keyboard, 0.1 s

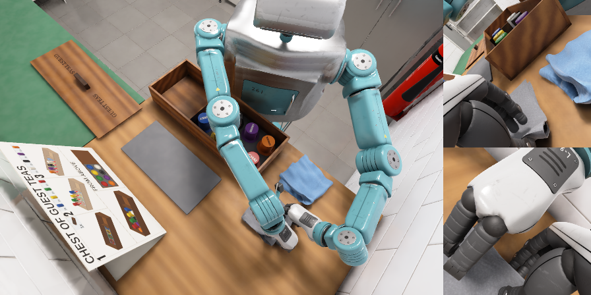R 199 818 90, -9 99 9, 73 13 -67, 20, tips 15 29 125, 21 64 126, 4 64 125. L 249 817 144, -9 99 9, 73 12 -67, 20, tips 15 -30 124, 21 -65 125, 4 -64 125. Base. Camera 844, 3 90 43, 100 -3 0

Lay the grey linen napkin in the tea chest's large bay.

R> d1 r3 s1 k1 e1 l1 thumb 0 -1 0 index 0 1 0 middle 0 1 0 L> r3 k1 z2 thumb 0 2 0
